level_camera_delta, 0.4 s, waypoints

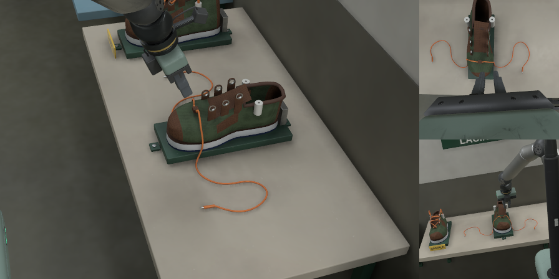R -17 730 948, 34 93 15, 40 0 -92, 18. Camera 932, 3 68 74, 100 -5 0

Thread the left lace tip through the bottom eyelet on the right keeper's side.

R481544638505497488500
